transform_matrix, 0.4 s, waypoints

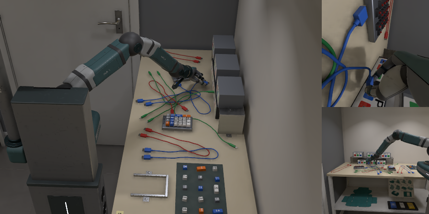R 599 -561 37, 2 -78 -63, 100 3 -1, 7, tips 16 31 124, 15 61 125, 7 45 62. Base. Camera -1155 -405 1184, 80 3 -60, 4 -100 0
matrix: -0.024 0.999 0.021 0.599 0.625 0.031 -0.780 -0.561 -0.780 -0.006 -0.625 0.037; gripper: 0.007; thumb: 0.016 0.031 0.124; index: 0.015 0.061 0.125; middle: 0.007 0.045 0.062
base: 0.000 0.000 0.000

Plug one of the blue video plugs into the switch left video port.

matrix: -0.011 1.000 0.020 0.601 0.618 0.023 -0.786 -0.571 -0.786 0.003 -0.618 0.038; gripper: 0.000; thumb: 0.017 0.042 0.121; index: 0.017 0.050 0.122
